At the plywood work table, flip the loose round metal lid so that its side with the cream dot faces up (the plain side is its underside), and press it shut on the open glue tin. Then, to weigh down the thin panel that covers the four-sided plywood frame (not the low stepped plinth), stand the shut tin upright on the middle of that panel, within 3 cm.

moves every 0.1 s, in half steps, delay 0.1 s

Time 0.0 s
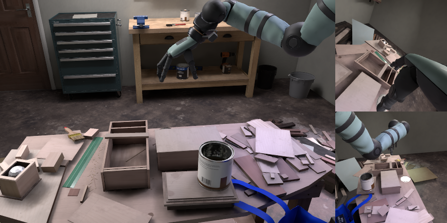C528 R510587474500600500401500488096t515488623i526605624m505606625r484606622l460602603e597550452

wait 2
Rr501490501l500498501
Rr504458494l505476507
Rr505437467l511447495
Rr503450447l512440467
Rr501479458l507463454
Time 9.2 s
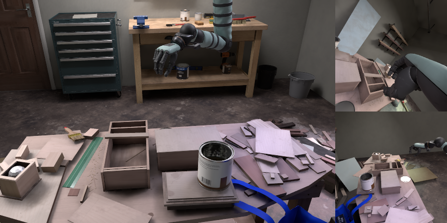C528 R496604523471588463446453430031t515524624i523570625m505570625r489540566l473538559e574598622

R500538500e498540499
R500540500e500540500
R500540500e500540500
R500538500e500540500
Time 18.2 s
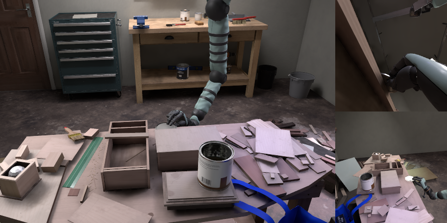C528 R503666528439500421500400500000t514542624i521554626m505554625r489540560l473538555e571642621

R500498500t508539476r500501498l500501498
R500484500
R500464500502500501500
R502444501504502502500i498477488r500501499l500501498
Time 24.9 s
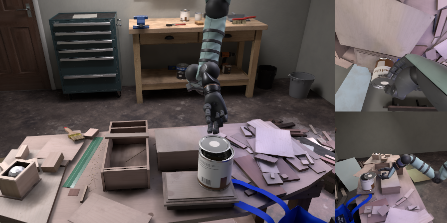C528 R536619452470504405546588490022t515528624i522565625m505565625r489540566l473537559e546632565

R505478504492542443500t500491500i501509500m500509500
R503478499493540441500t500490500i501510500m500511500
R502478496493538441500t500489500i501511500m500511500
R501478494493538441500t500489500i501511500m500511500
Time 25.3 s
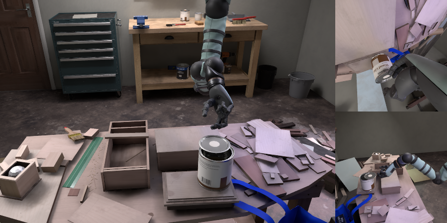C528 R536615452447518417573560467046t515517625i523577625m505578625r489540566l473537559e547631564

R504480493496538440500t500490500i501510500m500509500
R503482488496536440500m500506500
R501484485496536440500
R500490487496538440500
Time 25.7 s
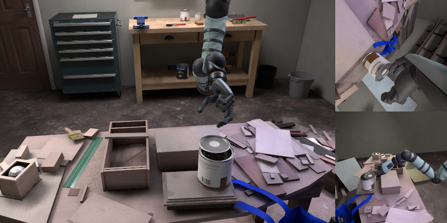C528 R536612450439543433579523443065t514507625i524587626m505587625r489540566l473537559e547629560

R499492484498538441500
R499496484499536439500
R496498480499536439500
R496504480500536440500
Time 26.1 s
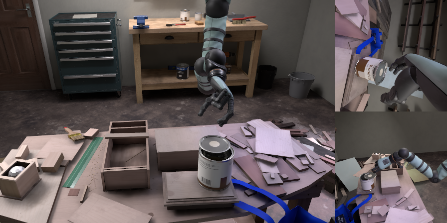C528 R536612448446565447565492425065t514507625i524587626m505587625r489540566l473537559e547627556

R499508479504536442500
R495512478504538442500
R495518478504540442500
R495524478507540441500
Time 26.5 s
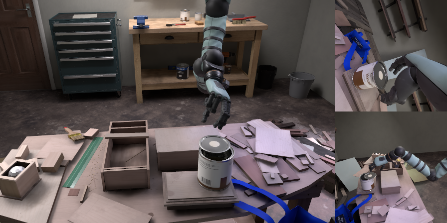C528 R536615443468586461532471410065t514507625i524587626m505587625r489540566l473537559e547624552

R495526478508538444500
R494524479509534455500
R498522486507526468500
R499512493503514484500
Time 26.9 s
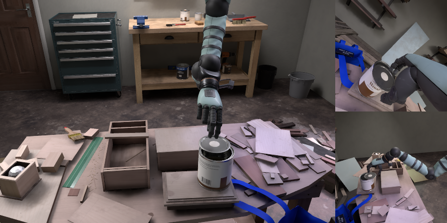C528 R537622439496596472492472404065t514507625i524587626m505587625r489540566l473537559e546621549

R498502499500504496500
hold
R500500500
hold
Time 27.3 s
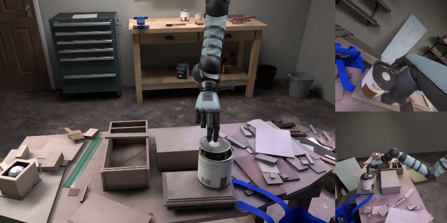C528 R536622439498596472490472404065t514507625i524587626m505587625r489540566l473537559e546621549

R498502495
R497502488
R498500481
R500500478
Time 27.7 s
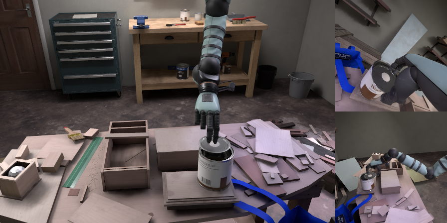C528 R536622436498596472490472404065t514507625i524587626m505587625r489540566l473537559e546620547

R500500478
R502500479
R502498479
R503500481
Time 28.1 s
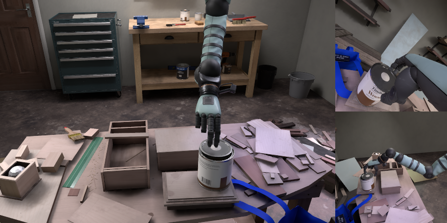C528 R536622431498596472490472404065t514507625i524587626m505587625r489540566l473537559e547617544

R502500487
R502500492
hold
hold
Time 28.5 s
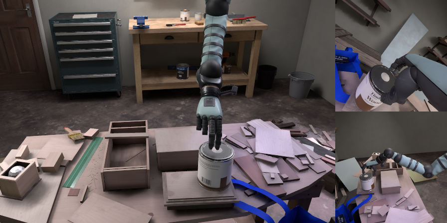C528 R537622429498596472490472404066t515507625i524587626m505587625r489540566l473537559e547616543

Rt501500500
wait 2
R506502510
R514504518
R514512520
